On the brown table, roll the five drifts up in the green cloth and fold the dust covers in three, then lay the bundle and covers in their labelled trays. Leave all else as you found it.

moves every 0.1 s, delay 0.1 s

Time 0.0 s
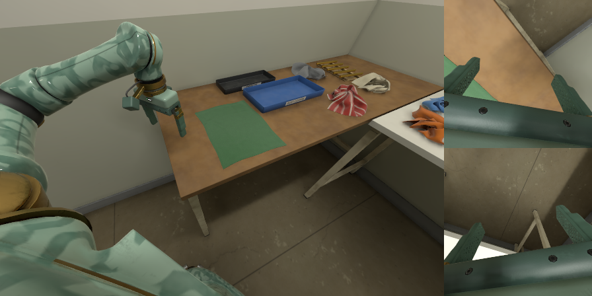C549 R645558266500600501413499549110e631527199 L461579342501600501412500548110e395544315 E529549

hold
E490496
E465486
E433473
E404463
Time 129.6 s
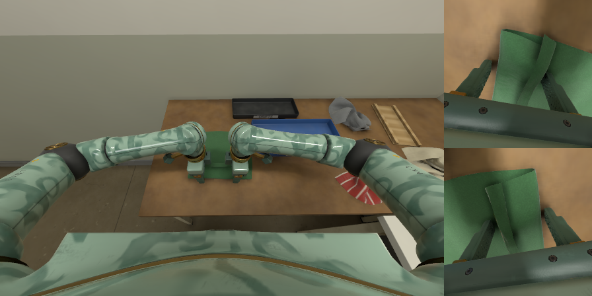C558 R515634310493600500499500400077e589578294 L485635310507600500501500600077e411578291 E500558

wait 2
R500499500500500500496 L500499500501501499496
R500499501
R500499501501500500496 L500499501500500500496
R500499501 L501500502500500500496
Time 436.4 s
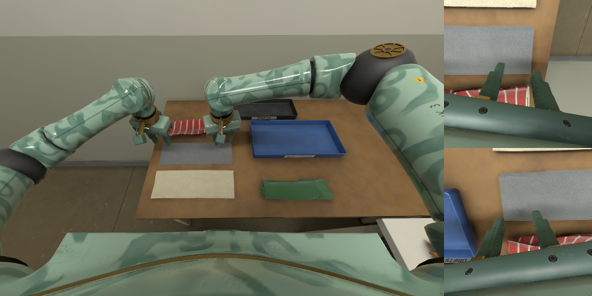C558 R503615331502600502401502484043e568537312 L448615331498600502401498517041e393571283 E500558

R499508499498514502500 L502508499498487498500
R499513499499508501500 L503513500499492499500
R498519499 L501519501
R499521499 L501521500e506515493
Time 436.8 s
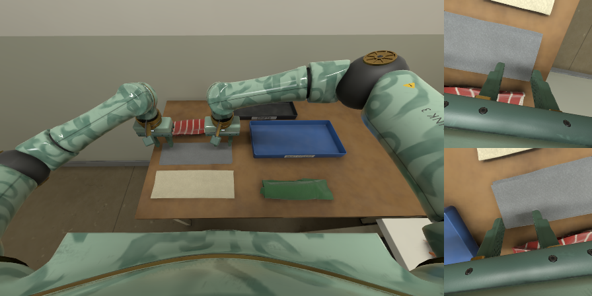C558 R503620331500600500400500500043e568540312 L449620331500600500400500500041e394572283 E500558

R500520499 L501520499
R500518499 L501518499
R500515500 L500515500
R500510500 L500510500
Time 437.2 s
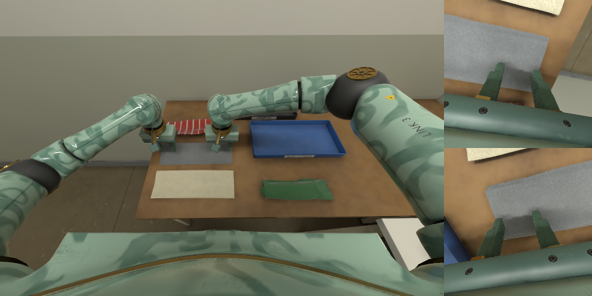C558 R502629331500600500400500500043e566546311 L449629331500600500400500500041e397578281 E500558

R500506499 L500506499
hold
R500500500
hold
hold
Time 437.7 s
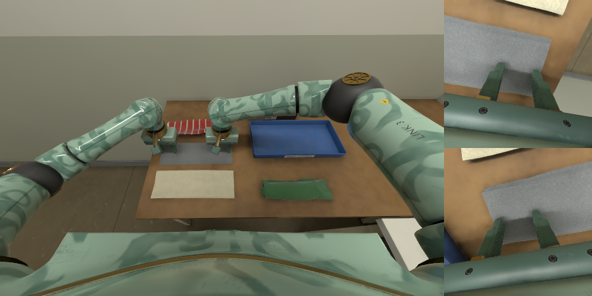C558 R502631331500600500400500500043e566549311 L449631331500600500400500500041e397580280 E500558

hold
R500501499 L500501499
R500502499 L500503500
R500503500 L500503500
R500503500 L500502499
R500503499 L500503499
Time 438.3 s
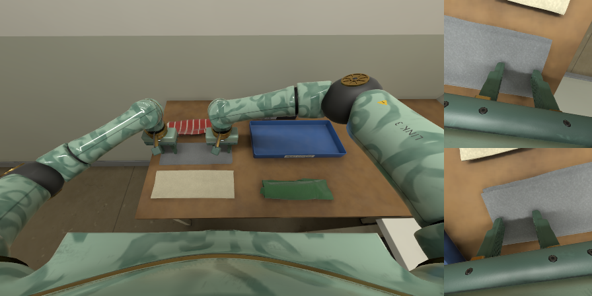C558 R502632331500600500400500500043e566549311 L449633331500600500400500500041e398580279 E500558

R501503499 L500503500
R501503500 L500502500
R500503500 L500502500
R499502499 L500503499
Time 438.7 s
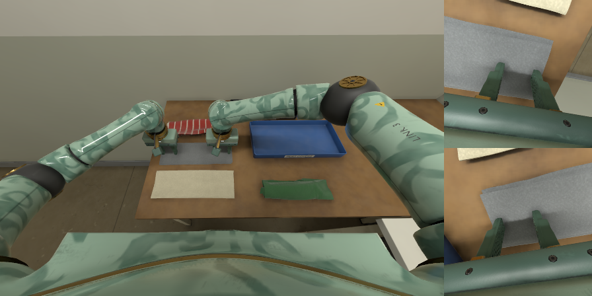C558 R502634331500600500400500500043e566550310 L449634331500600500400500500041e398581279 E500558

R500502499500500500497 L500503499
R500502500500500500509
R500502500
hold
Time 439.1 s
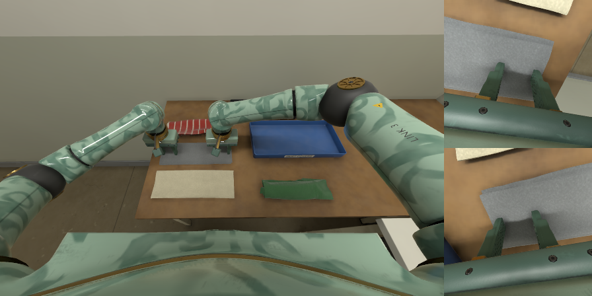C558 R502634331500600500400500500042e565551310 L449635331500600500400500500041e398581279 E500558

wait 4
L500503500
R500503500500500500494 L501503500500500500496
R498503500 L502503499
R497503500500500500490 L503503499500500500490
R497503499 L504503499
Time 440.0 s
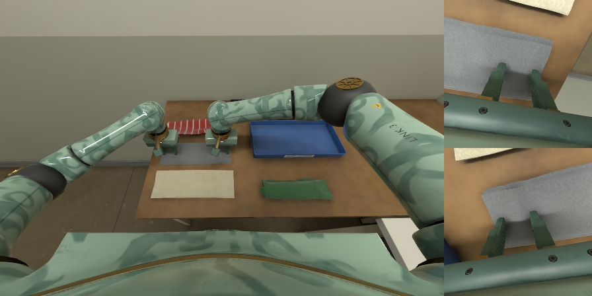C558 R502634331500600500400500500033e565551311 L449635331499600501400499500030e398581279 E500558

R497503499500500500492 L504503500499500500494
R496503500 L504503500
R496503500500500500493 L504503500500500499494
R496503499 L504503499
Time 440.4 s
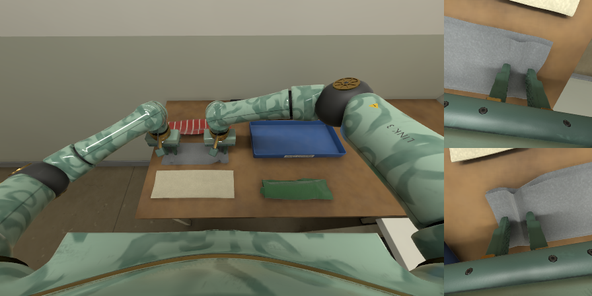C558 R500634331501600500400501500018e563551311 L451635331499600500400499500019e399581280 E500558

R496503499500500500494 L504503499500500500493
R496503500 L504504499
R497504500500500501495 L504504500499500499495
R496503499 L504503499
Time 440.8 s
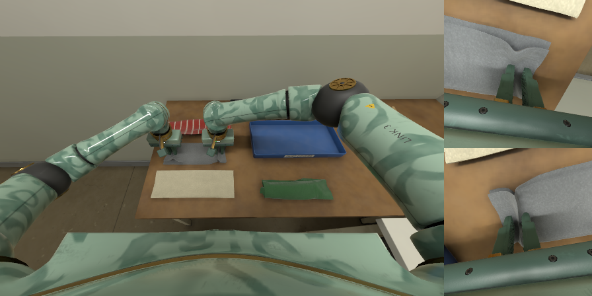C558 R499634331501600500400501500007e561551311 L452635332499600501400499500006e400582281 E500558

R497503499 L504503499500500500495
R496503500 L504504499
L503504499
R498503500
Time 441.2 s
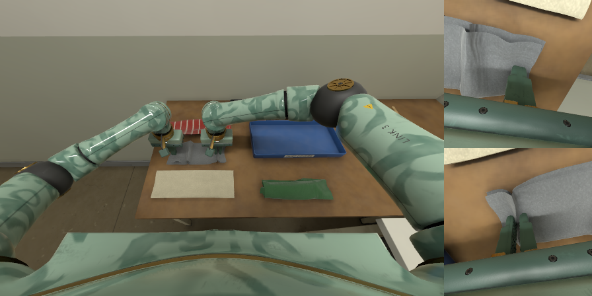C558 R498634331500600500400500500007e561551311 L454635331499600501400499500000e401582281 E500558

L501503500
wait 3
L500504499500500499509
L498503499
L496503499499500500512
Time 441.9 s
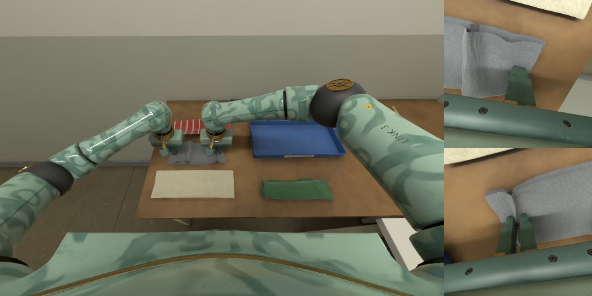C558 R498634331500600500400500500007e560551310 L454635331499600501400499500002e401582281 E500558

L495503500
L495503500500500500508
L494503500
L494503499500500500507
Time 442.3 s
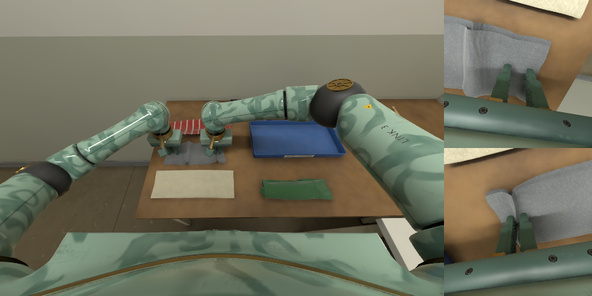C558 R497634331500600500400500500007e560551310 L453635331500600500400500500021e400582281 E500558

L495503499
L495503500499500500508
L495503500
L494503500500500500507
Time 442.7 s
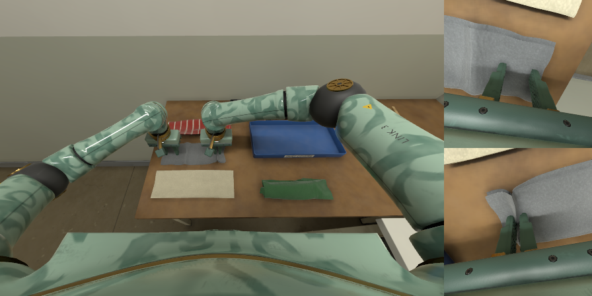C558 R497634331500600500400500500007e560551310 L451635331500600500400500501036e399581280 E500558

L494503500
L495503500500500501500
hold
hold
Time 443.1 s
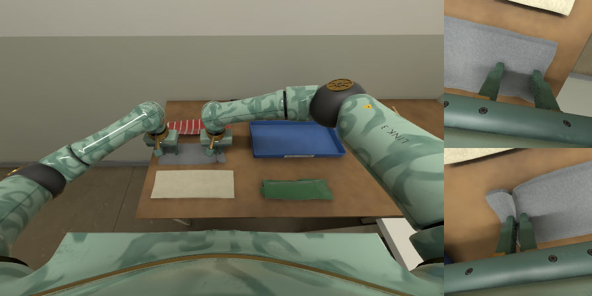C558 R497634331500600500400500500007e560551310 L449635331499600500400499501042e398581280 E500558

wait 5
L498504500500500501500
L498504500500500502500
R499502499499500500495 L499503500499500502494
L500504500
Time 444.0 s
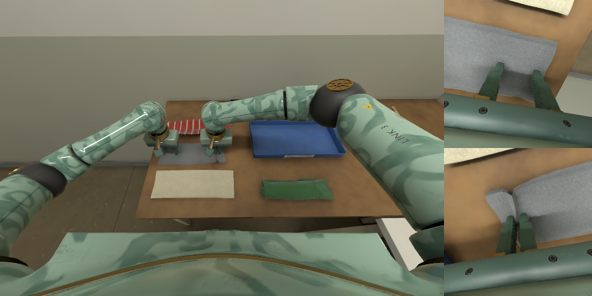C558 R497634331500600500400500500006e560551311 L449635331498600500400498501043e398581280 E500558

R500502500500500500500 L501504499500500500490
L502504499
L502504499500500501493
L503504499
